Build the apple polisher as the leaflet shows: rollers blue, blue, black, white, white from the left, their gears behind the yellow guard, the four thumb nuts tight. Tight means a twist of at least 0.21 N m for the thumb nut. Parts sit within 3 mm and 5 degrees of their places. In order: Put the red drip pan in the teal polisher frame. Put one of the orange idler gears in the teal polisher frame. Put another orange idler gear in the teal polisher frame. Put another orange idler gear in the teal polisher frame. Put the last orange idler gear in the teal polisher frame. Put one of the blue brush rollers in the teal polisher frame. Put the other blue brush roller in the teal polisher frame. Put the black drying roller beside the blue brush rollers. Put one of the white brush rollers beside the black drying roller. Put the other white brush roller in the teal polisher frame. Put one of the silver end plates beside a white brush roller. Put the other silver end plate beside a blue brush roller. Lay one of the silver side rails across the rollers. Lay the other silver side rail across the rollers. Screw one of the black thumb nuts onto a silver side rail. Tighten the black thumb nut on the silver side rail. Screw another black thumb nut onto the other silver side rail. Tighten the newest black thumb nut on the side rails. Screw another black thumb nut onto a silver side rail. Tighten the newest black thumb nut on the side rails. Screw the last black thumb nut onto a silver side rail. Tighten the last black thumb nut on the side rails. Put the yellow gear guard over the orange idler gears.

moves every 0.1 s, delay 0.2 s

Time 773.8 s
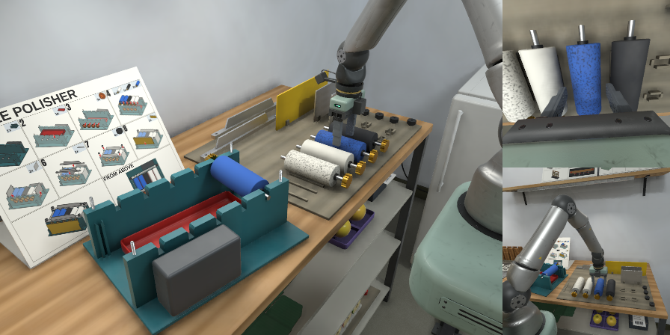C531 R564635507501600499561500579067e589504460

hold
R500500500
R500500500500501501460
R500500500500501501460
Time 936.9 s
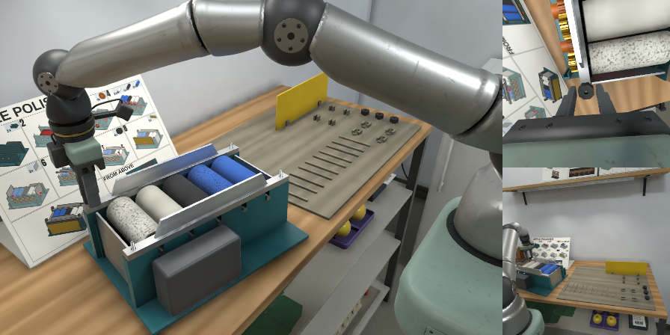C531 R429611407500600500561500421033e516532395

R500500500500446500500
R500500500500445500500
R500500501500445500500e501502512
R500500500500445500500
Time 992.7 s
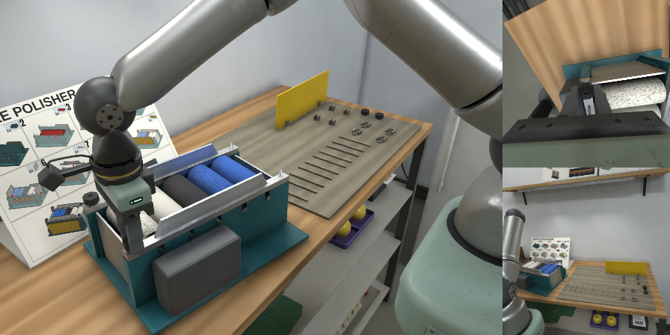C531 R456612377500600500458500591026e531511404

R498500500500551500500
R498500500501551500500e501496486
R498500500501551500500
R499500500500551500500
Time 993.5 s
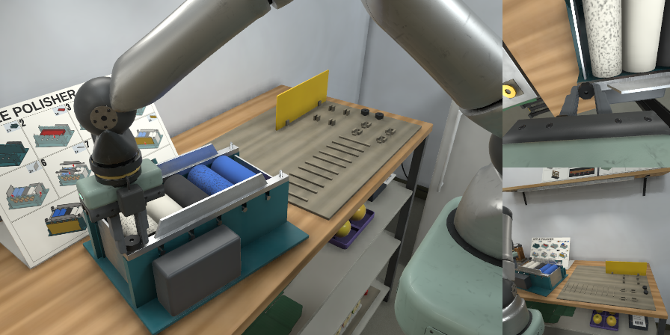C531 R455612377500600499590500543025e532507390

R499500501500552500500
R499500501500551500500
R499500501500551500500e500500487
R500500501500538500500
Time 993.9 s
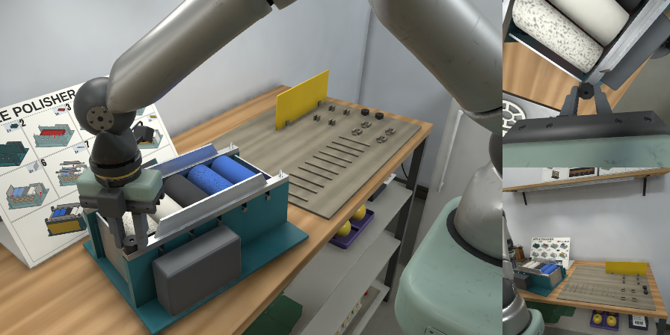C531 R455612377500600500594500467025e532506383

R500500501500518500500
hold
hold
hold
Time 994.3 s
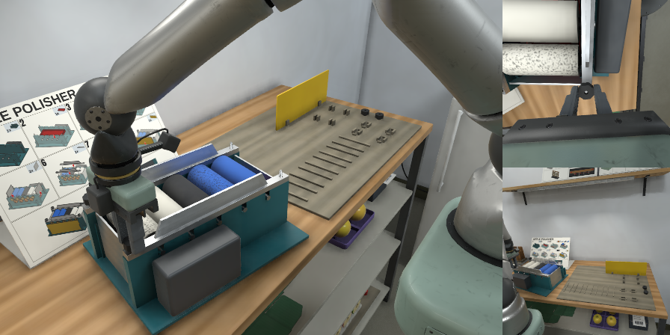C531 R455612377500600500572500431025e532506381

R500500501500501500514
R500500501500501500511
hold
R500500499
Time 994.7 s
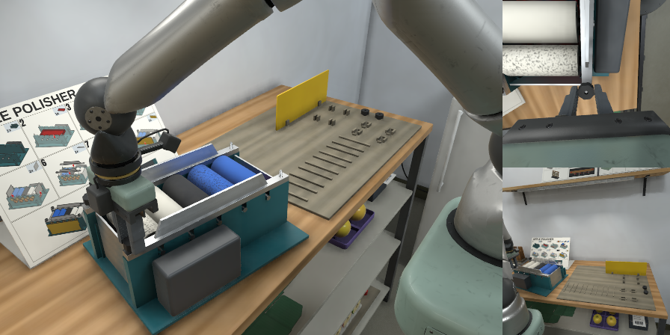C531 R455612378500600500572500430039e532506381

hold
hold
R500488500
R502476502500499500500
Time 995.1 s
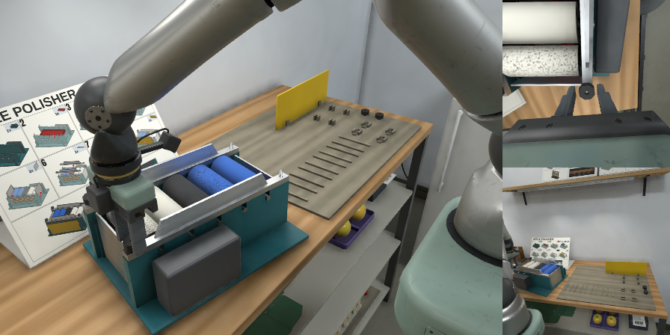C531 R455612377500600500571500430036e532506381

R510471511500495500500
R519473522500491499508
R525478532500488500500
R529484537500484500500
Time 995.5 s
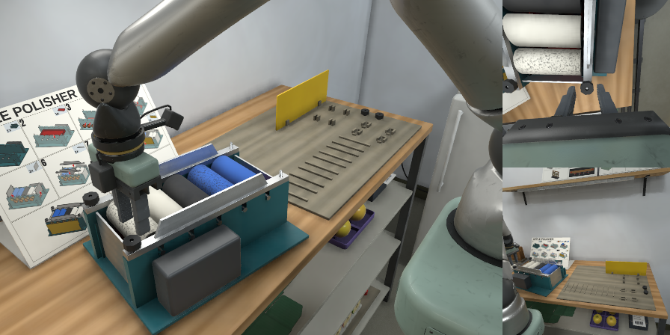C531 R459600382500600500576500435038e539499383

R530489538500482499500
R530492537500482499500
R530494536500482500500
R530496537500483500500
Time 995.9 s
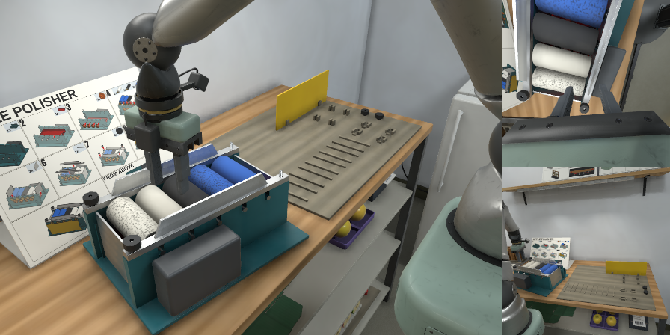C531 R472595399500600500590500457044e550491391

R530500537500484500500
R528504535500486500500
R521510526500491499500
R513514516501495499500
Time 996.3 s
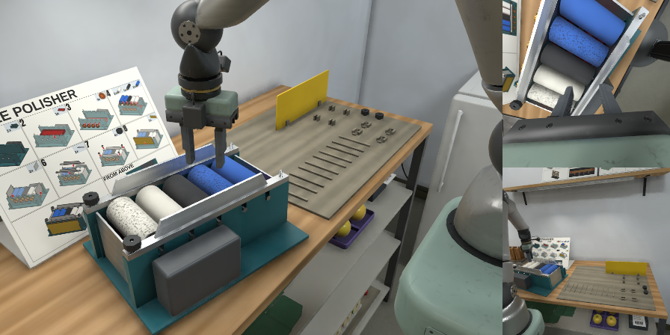C531 R485595415499600499598500480044e559487397

R506510507
R502503502500499500500
hold
hold
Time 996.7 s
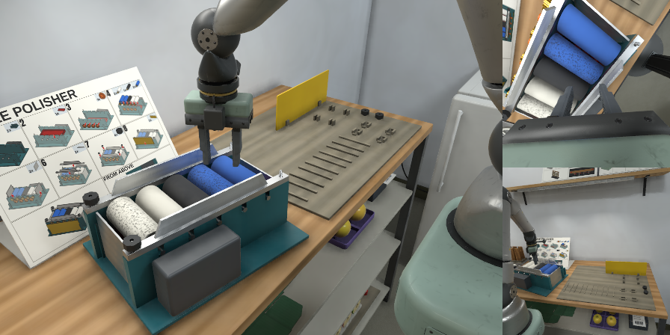C531 R489599419500600500599500485044e559487399

B500499500
B500493500
B500482500
B500468500
B500457499
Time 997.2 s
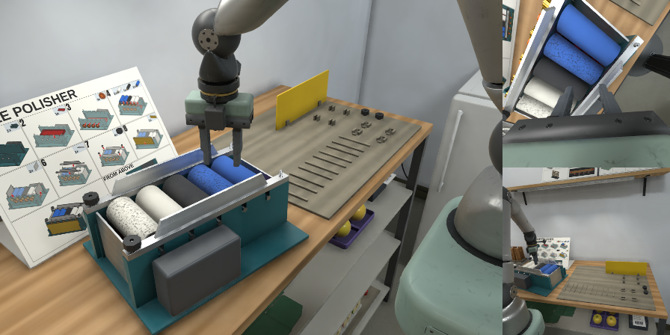C531 R489599420500600500599500485044e561487402

B499448499
B499442500
B500438500
B500437499
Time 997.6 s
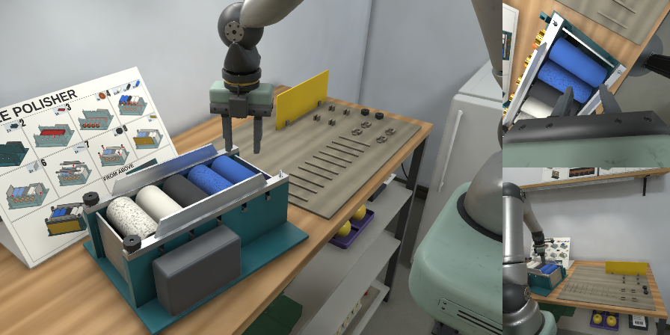C531 R502599436500600500599500485044e575487419

R500500500 B500440499
B500445500
B500452500
B500462499
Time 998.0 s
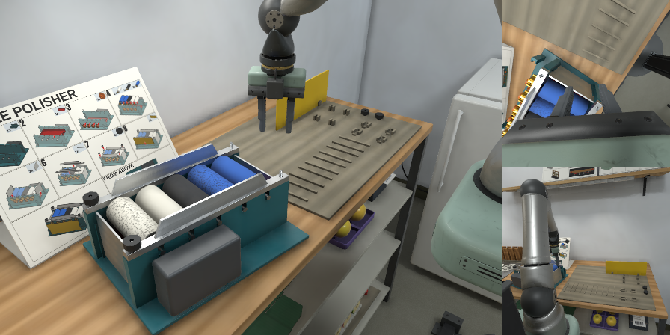C531 R519599458500600500599500485044e591487440

B500473499
B500486500
hold
hold
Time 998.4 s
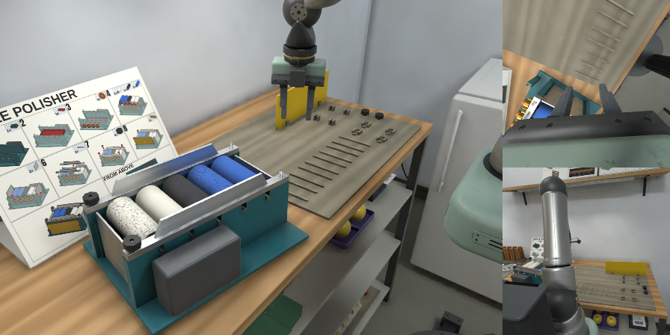C531 R528599471500600500599500485044e599487450

hold
hold
hold
hold
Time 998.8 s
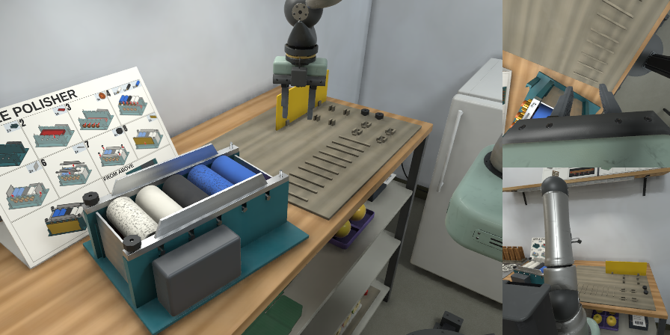C531 R528599470500600500599500485044e598487450

R507495509500498500500
R515491519500495500500
R524495530500492500500
R530502537500489500500
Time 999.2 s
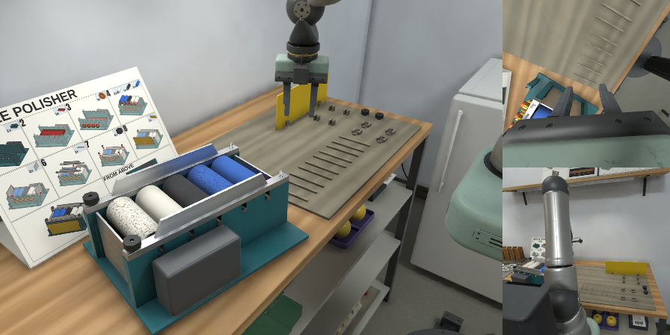C531 R531597474500600500599500488044e601486451

R533506541500487500500
R534508542500485500500
R533510541500483500500
R532511540500482500500
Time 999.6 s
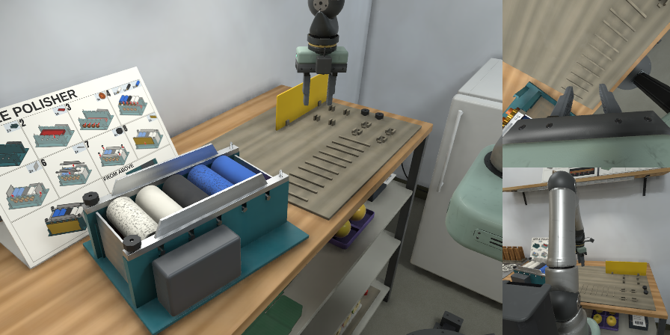C531 R545599492500600500600500508044e607485457

R531511539500481500500
R530511537500481499500
R529510536501481500500
R528510535501481500500
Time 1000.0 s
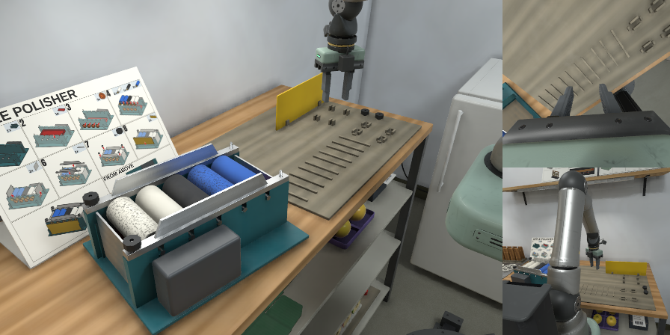C531 R559604509500600499593500536044e611486465

R528511535500481500500
R527511535500481500500
R528511535500481500500
R528512535501481500500
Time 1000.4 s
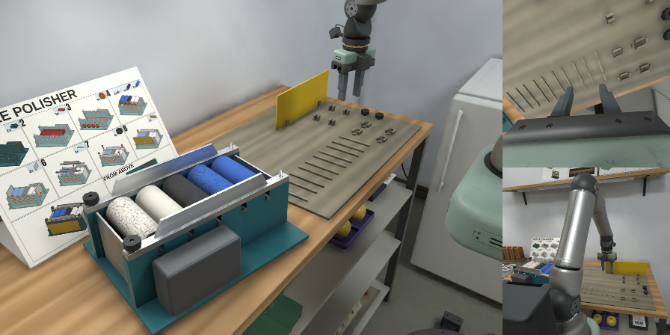C531 R571608525500600499579500561044e615489475

R529513536501482500500
R530513537500482500500
R531514539500481500500
R532516539500482500500e519517529
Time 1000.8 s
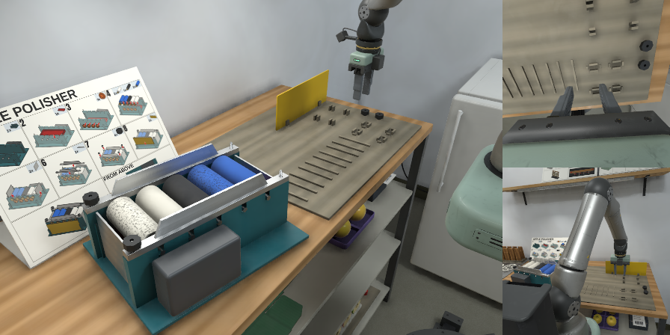C531 R584614541500600500559500581044e621493486

R533517540501483500500e520519529
R532518540501485500500e519521529
R529521537500488500500
R526523532500490500500
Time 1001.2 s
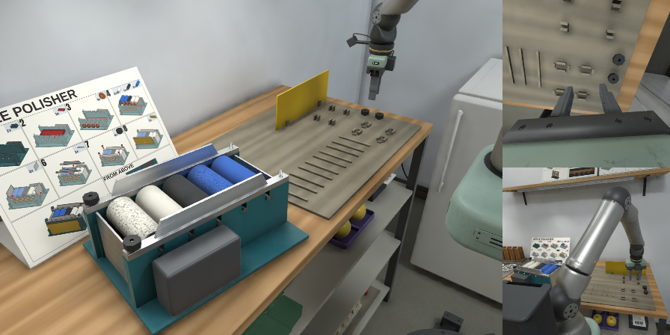C531 R598621558500600500536500593044e629502499

R517524521501494500500
R508522510501497500500
R502514503
hold
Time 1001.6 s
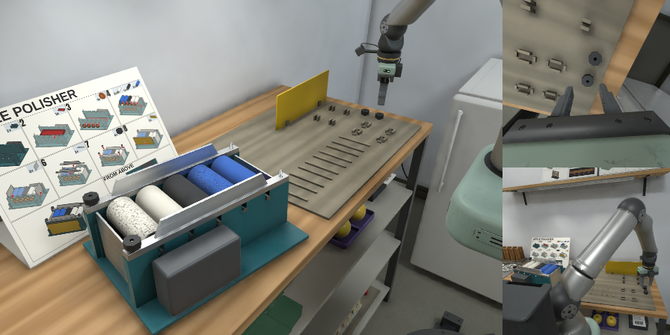C531 R605631568500600499526501597044e633511508

hold
hold
hold
hold
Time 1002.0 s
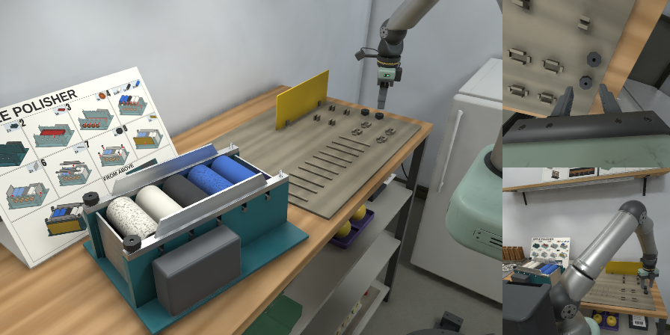C531 R605633568500600500526500597044e633512508

hold
R499500499
hold
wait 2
R500510500
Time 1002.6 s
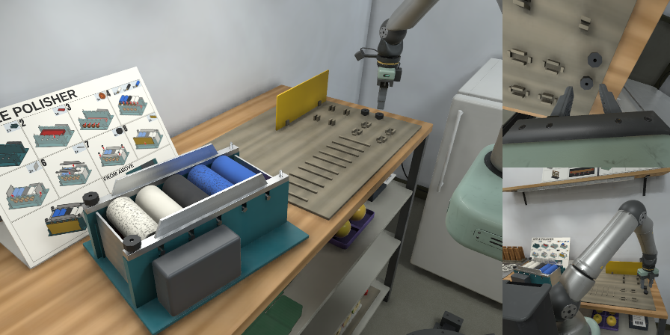C531 R605633568500600500526500597044e633512508

R501520500
R501523500
R500520499
R500512500
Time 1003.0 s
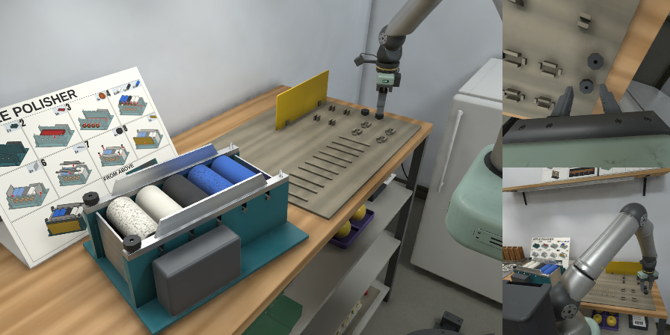C531 R605639568500600500526500597044e632515511

hold
hold
R500500499500500500460
R500500499500500500460
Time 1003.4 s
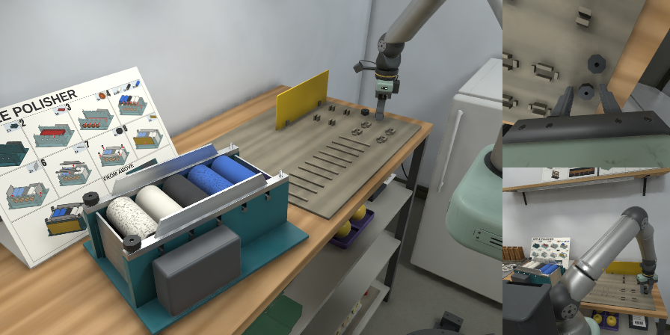C531 R605642568500600500526500597044e631517512

R500500500500500500460
R500500500500500500490
R500500500500500500490
R500500500500500500490
hold
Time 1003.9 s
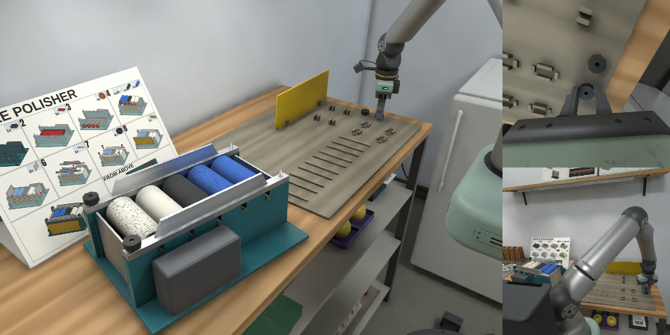C531 R605643568500600500526500597025e631517512

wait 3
R495489496500499500500
R489478490500497500500
R478475480500495499500
R468478471500492499500
R463480467500490500500
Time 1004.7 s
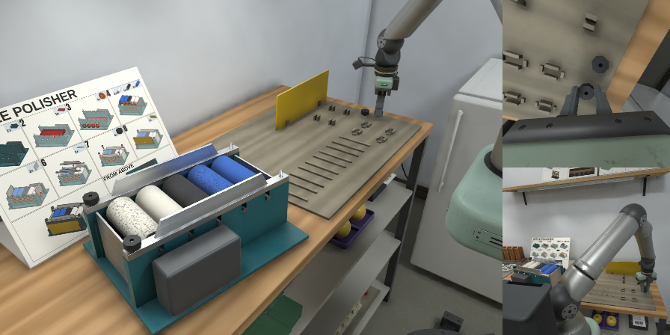C531 R602636565500600500523500597025e629511508

R463482465499489500500
R462484464499487500500
R460485464500486500500
R460485464500485500500
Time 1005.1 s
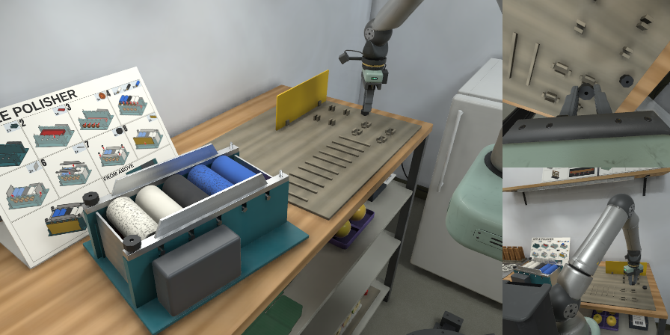C531 R586628550500600500508500600025e622503498

R460486465499484500500
R461487465499483500500
R461487464500483500500
R461487464500482500500
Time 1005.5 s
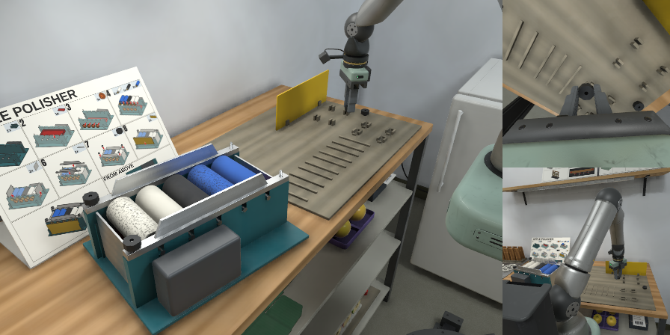C531 R569622534501600500484500599025e616499491

R461487464500482500500
R461488464499482501500
R460488464499481501500
R460488464500481500500
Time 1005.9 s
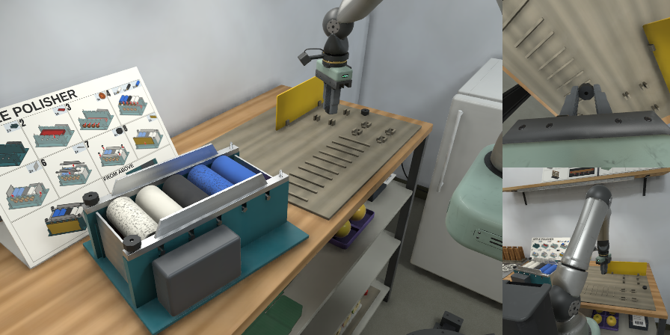C531 R552616518501600500458500591025e610497485

R460488464500482500500e484503493
R460488464500482500500e484505494
R461489464500483500500
R460489463500484500500
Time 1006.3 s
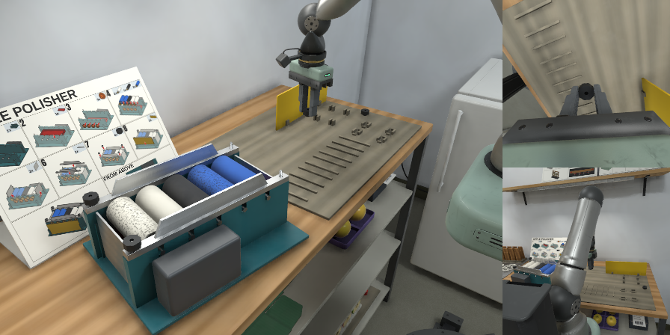C531 R534611502500600500434500575025e602498481

R460489464500484501500
R461490464500485501500
R461490464500486500500
R460492463500487500500
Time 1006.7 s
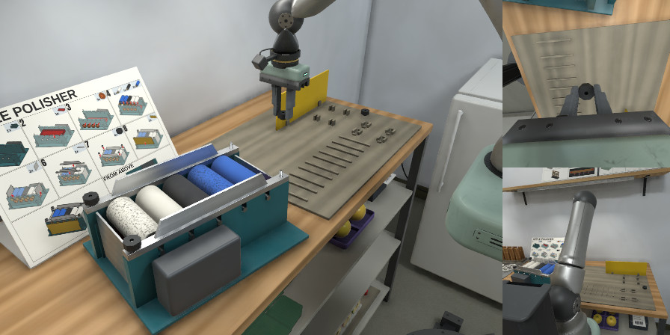C531 R517606486500600500417500556025e593501477

R459493463500488500500
R461496464500490500500
R465501467500492501500
R475509478500495501500
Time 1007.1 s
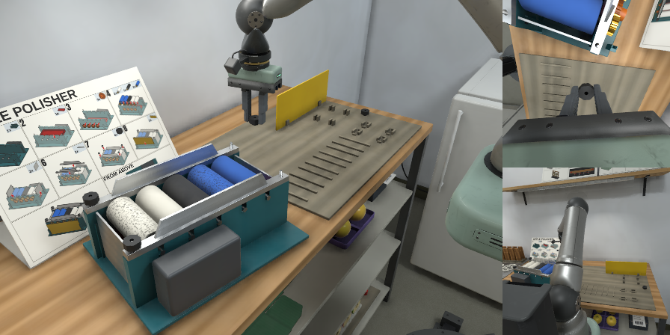C531 R499602469501600500408501539025e580508472

R487515488
R495511496
hold
hold
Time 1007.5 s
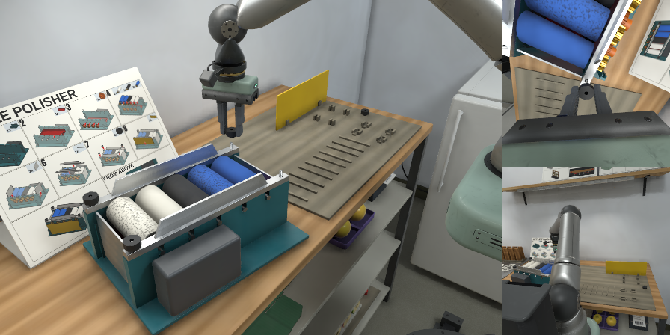C531 R490606461500600500406500534025e574514469

hold
hold
R500503500500499500500
R500506500
R500507500
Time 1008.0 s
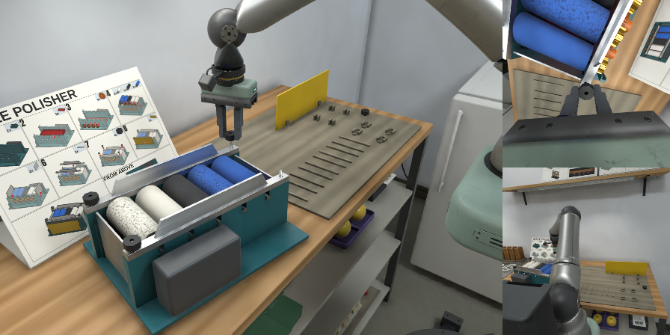C531 R490607461500600500406500534025e574514469

R500506500
R500507500
R500508500
hold
